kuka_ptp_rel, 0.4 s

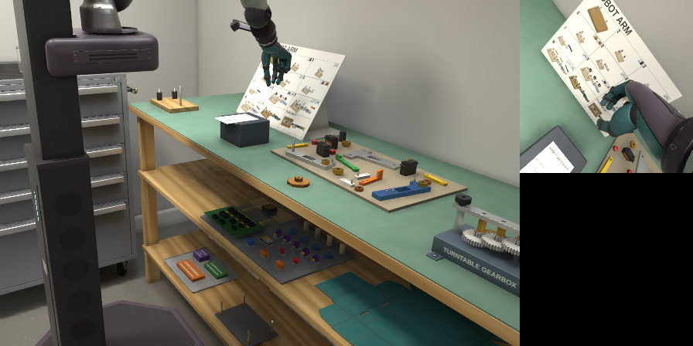R joints 15 47 19 106 -26 -5 -2, 582 59 1028, 1 -1 -100, 92 38 1, 27, tips 15 26 125, 24 68 125, 6 68 126, -10 40 66, -21 39 60. Torso joints 878. Base. Camera -315 -1199 1301, 53 77 -36, 83 -55 4

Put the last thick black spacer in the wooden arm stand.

PTP_REL {A1 17.29, A2 6.15, A3 10.62, A4 -7.13, A5 -6.18, A6 7.87, A7 -5.46}
GRIP(26.6)
